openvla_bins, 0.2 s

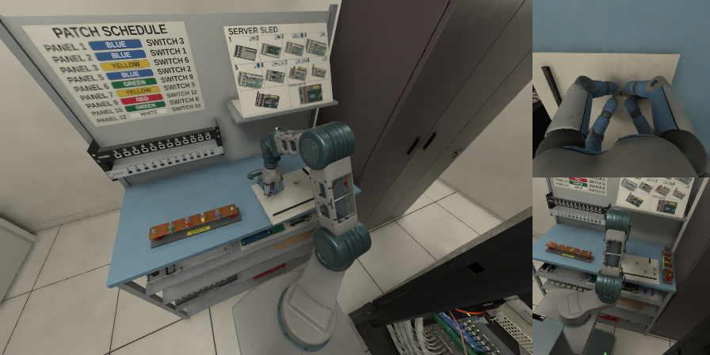R 20 63 856, 0 71 70, 32 -66 67, 24, tips 0 -21 157, 22 0 157, 0 22 158, -22 0 158. Base. Camera 675, 0 -71 -70

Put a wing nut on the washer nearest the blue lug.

128 129 129 128 128 128 39 128 128 128 128 128 128 128 128 128 128 128 128 128 128 128
